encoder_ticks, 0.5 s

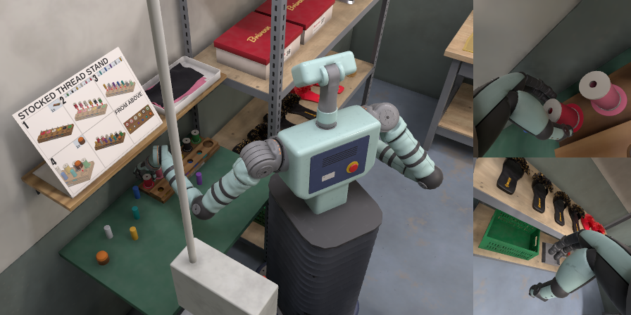R joints -38 30 -5 136 28 -62 34, 223 -299 9, 0 0 -100, 100 1 0, 55, tips 13 5 105, 18 73 105, 3 73 106. L joints 14 36 14 87 38 -88 61, 473 535 61, 0 -1 -100, -72 -69 1, 48, tips 13 -9 105, 18 -69 106, 3 -69 105. Torso joints 285. Base. Camera -938 770 1544, 64 -30 -71, -44 -90 -2
1615,2386,1987,3600,2369,1347,2437,55,13,5,105,18,73,105,3,73,106,2211,2455,2209,3042,2483,1044,2742,48,13,-9,105,18,-69,106,3,-69,105,285,0,0,2048

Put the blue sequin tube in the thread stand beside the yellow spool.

1616,2386,1986,3599,2368,1348,2437,56,13,5,105,18,74,105,3,74,106,2218,2469,2232,3077,2523,978,2756,42,13,-13,105,18,-67,106,3,-68,105,285,0,0,2048
